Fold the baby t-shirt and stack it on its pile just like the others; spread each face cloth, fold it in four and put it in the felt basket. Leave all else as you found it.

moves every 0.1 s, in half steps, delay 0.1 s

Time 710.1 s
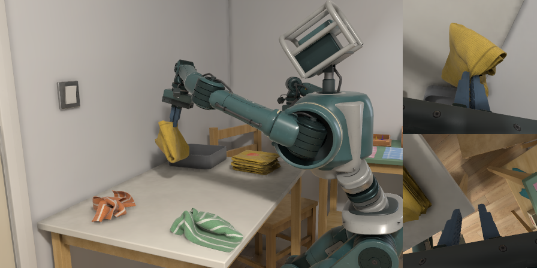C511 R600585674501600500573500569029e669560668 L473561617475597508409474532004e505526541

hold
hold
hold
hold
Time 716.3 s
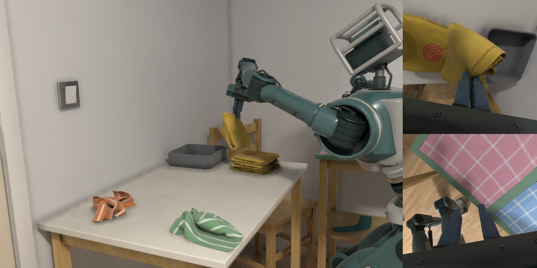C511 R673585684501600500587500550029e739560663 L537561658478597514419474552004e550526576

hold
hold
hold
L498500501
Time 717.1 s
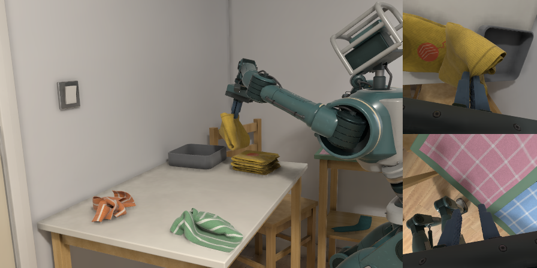C511 R673585684501600500587500550029e739560663 L535562660475595516420470552004e550526577

L484510516505502509500
L484510516506502510500
L486512514508502509500
L488512513508502509500
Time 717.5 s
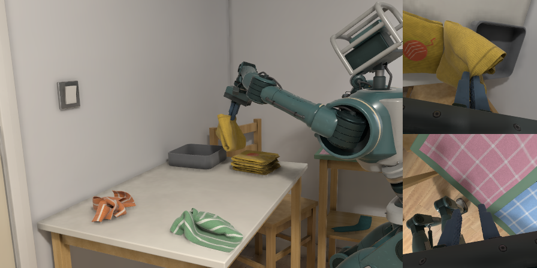C511 R673585684501600500587500550029e739560663 L532564663469593520423463551004e551527578

L491514511506502510500
L494514508507502512500
L497516505507502512500
L498518501507502512500
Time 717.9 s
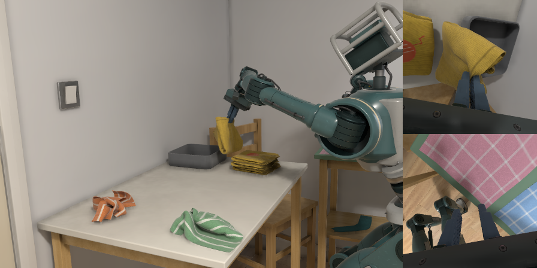C511 R673585684501600500587500550029e739560663 L530567665462589526427454550004e549528576

L500524500507502512500
L502528499506500510500
L500528500507500512500
L502524499507500512500
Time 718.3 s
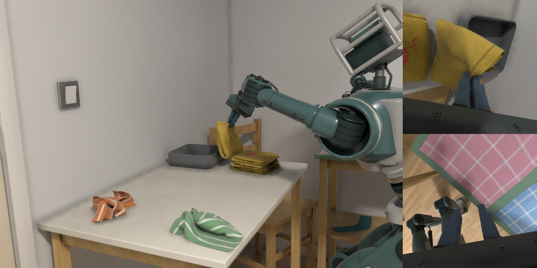C511 R673585684501600500587500550029e739560663 L530573665455584531431446548004e546530574

L502518499507500512500
L503512497508500509500
L507506496508500509500
L512502493505500509500
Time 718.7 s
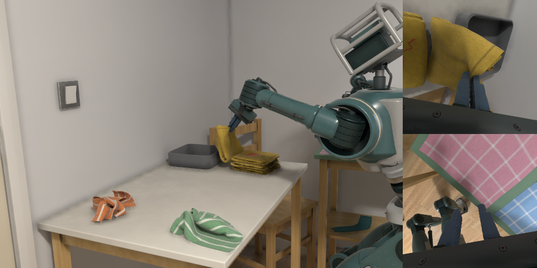C511 R673585684501600500587500550029e739560663 L530576665449578535436438544004e544530571

L517502489505500509500
L522502486506500508500
L527502482506500508500
L530500480505500509500
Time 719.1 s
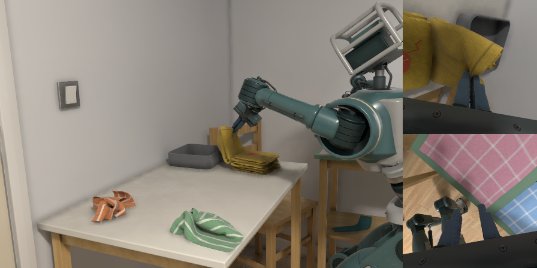C511 R673585684501600500587500550029e739560663 L534577662444573539440432541004e543529569

L533500477505500509500
L535500476504500507500
L536500478504500507500
L536500478505500506500
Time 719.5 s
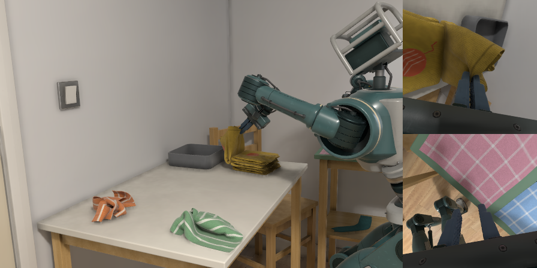C511 R673585684501600500587500550029e739560663 L542577657440568541444427539004e542527567

L536500478505500506500
L530498480502500506500
L521500488e507488502
L507500496501500502500
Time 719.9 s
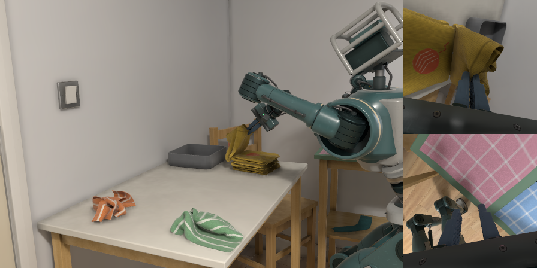C511 R673585684501600500587500550029e739560663 L548577652437564543447424537004e543525567

hold
hold
L500500500
hold
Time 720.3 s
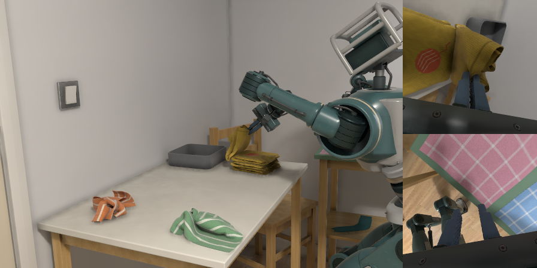C511 R673585684501600500586500550029e739560663 L549577652437564544447423536004e543524567

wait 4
L502500499
L509504495501500502500
L517508489503500503500
L522512486504500505500
L523514483505500506500
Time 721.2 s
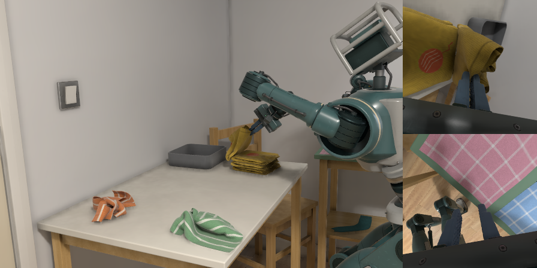C511 R673585684501600500587500550029e739560663 L551578651436563544448422536004e544524567

L526516484504500507500
L526518484502500506500
L524520485505500506500
L523522483505500506500
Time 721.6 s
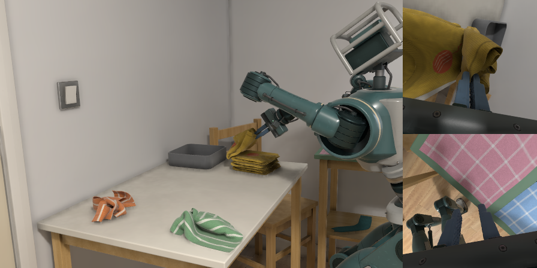C511 R673585684501600500587500550029e739560663 L556582647434559546452419534004e545524569

L524524485504500507500
L522526486504500507500
L521528488505500506500
L519528489505500506500
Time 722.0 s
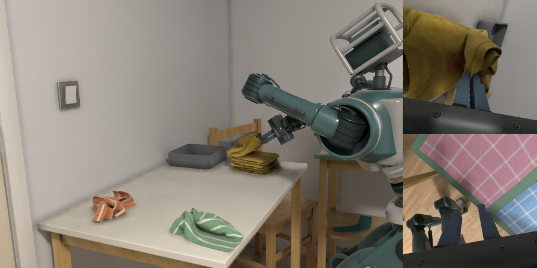C511 R673585684501600500587500550029e739560663 L561587644431554548456416531004e546526573

L515526490
L514526491
L511526491501500502500
L508524494
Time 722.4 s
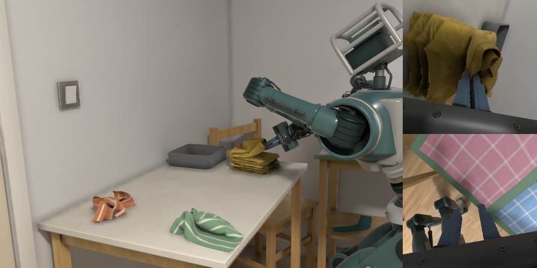C511 R673585684501600500587500550029e739560663 L564593642429551549458414529004e548530576

L506514498
hold
hold
hold
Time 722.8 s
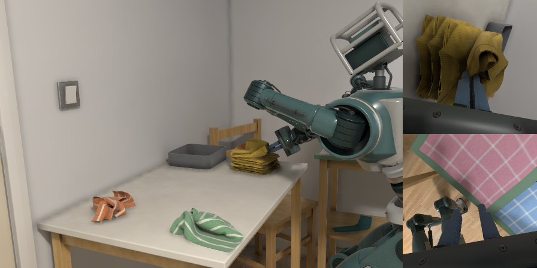C511 R673585684501600500587500550029e739560663 L565596641429550549459413528004e549532578

hold
L500500500500500500510
L500500500500500500504
hold
L500500500500498500503
L499500498500498500510
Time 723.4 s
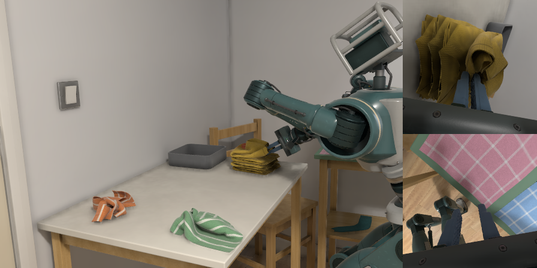C511 R673585684501600500587500550029e739560663 L565596641429550549459414528006e549532578

L500498500
L500498500500500500514
L502498499
L503498497500500500509
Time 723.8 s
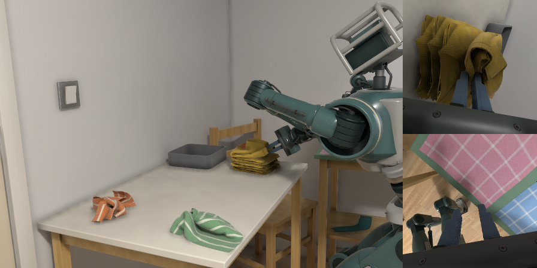C511 R673585684501600500587500550029e739560663 L565596641429550549458414528013e549532578

L508496494e507490502
L514496491
L521496488
L524494485
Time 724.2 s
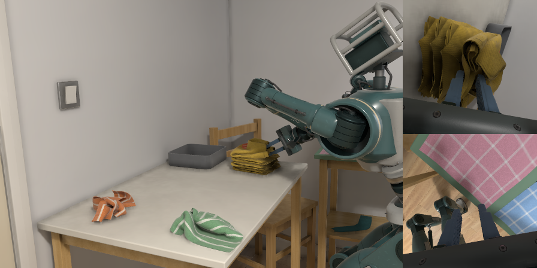C511 R673585684501600500587500550029e739560663 L567595639428550549458414528022e550531579

L522492486
L520492486500500500503
L518490487497500497500e507488502
L519488489496500495500e507480499
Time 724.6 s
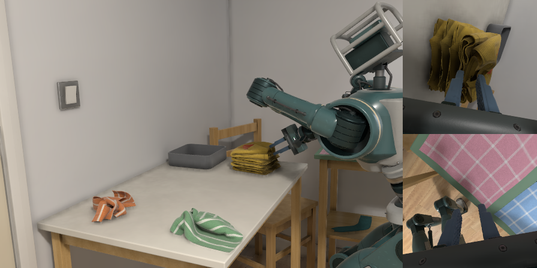C511 R673585684501600500587500550029e739560663 L572594636429551549458414528025e552529580

L517484489495500494500e509472495
L515482490495500494500e508470491
L514480491496500493500e504478489
L512482493498500494500
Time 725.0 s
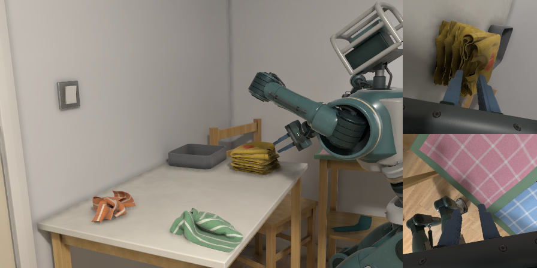C511 R673585684501600500587500550029e739560663 L575590634431555547455416531025e553525579

L507488496497500497500
hold
hold
hold
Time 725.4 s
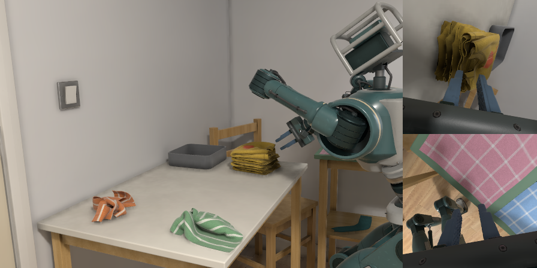C511 R673585684501600500587500550029e739560663 L577588633432557546453418533025e553523578

hold
L498496501494506500500
L498492501487512500500
L497490500483514501500
L496492501482516500503
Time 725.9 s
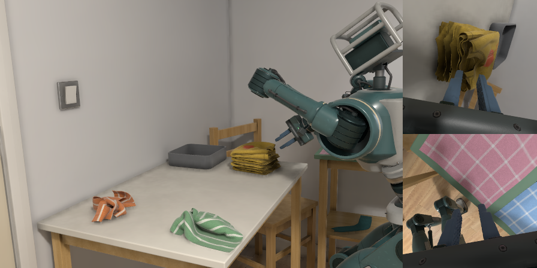C511 R673585684501600500587500550029e739560663 L577587633435560546455420540025e552522576

L495490504480518501500
L497490503480518501500
L497492503477518501500
L497492503477520501503
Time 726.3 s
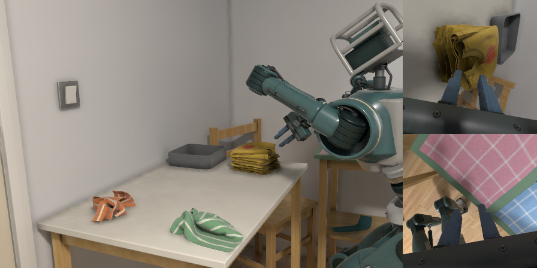C511 R673585684501600500587500550029e739560663 L576585633440566545462427557028e550519572

L495492504477522501500
L494492502476522502500
L494494502474522501500
L495496504474522501503
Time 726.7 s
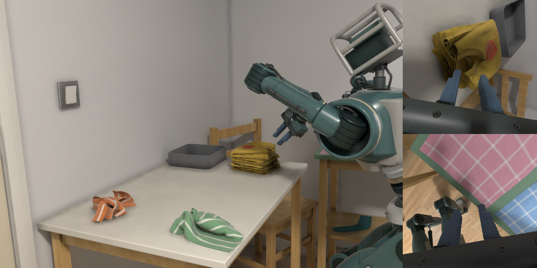C511 R673585684501600500587500550029e739560663 L575583634446573541474439575031e548518568

L494496502473522502500
L494496502472524500500
L494498505474526501500
L494500505476528499503
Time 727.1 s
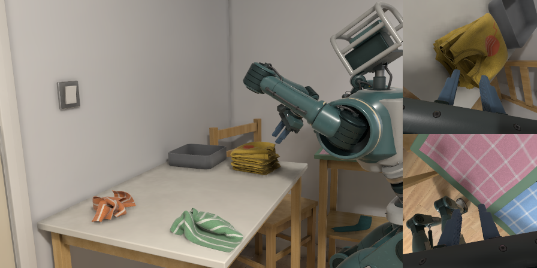C511 R673585684501600500587500550029e739560663 L574582635452581535489455589034e547517566

L494502505477528498500
L493502504479528497500
L493504504481530496500
L493504504482530497500
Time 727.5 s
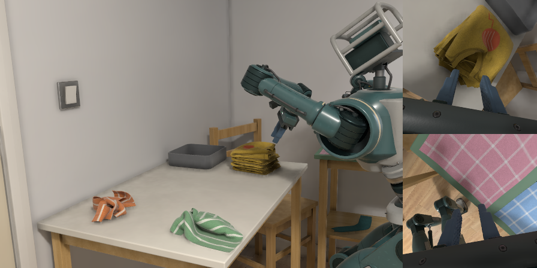C511 R673585684501600500587500550029e739560663 L572583636462587530511472595037e544519564

L493504504482530497500
L494504505482528497503
L494506505482526497500
L494506505483526496500
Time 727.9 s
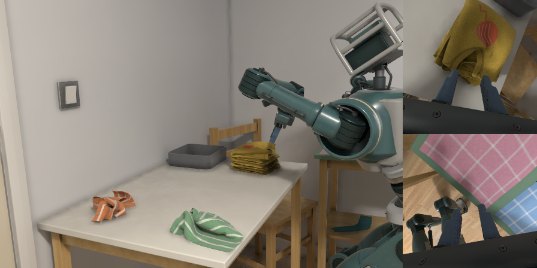C511 R673585684501600500587500550029e739560663 L571584637469592525530484594040e542522563

L493506504485526497500
L493508504485524497500
L493508504485522497500
L494508505487520498500
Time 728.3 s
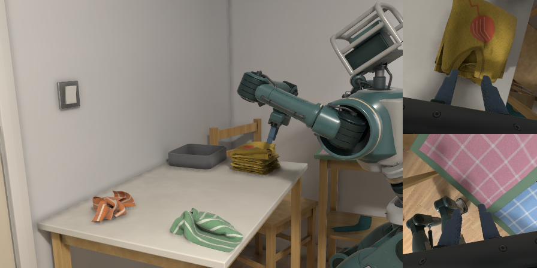C511 R673585684501600500587500550029e739560663 L570585638475595520545493589040e542524564

L495508504487520498500
L497506503489518499500
L497504503494510500500
hold
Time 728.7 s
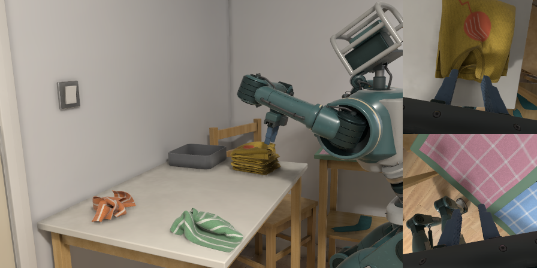C511 R673585684501600500587500550029e739560663 L569586639479596515557500582040e542526565

hold
hold
L499506498
L497514500
L497518500497500500500
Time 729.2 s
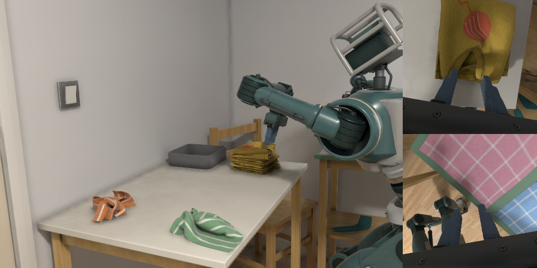C511 R673585684501600500587500550029e739560663 L568588639479597515557499582040e541527565

L498518501497498500506
L500516500
L500516500500500500508
L501516502
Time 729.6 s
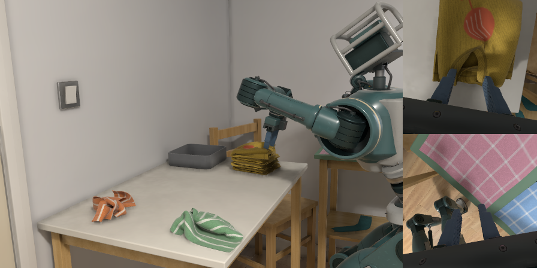C511 R673585684501600500587500550029e739560663 L568591639479597514556500583050e541529566

L503516503500500500506
L503516500
L503516500500500500508
L501514502
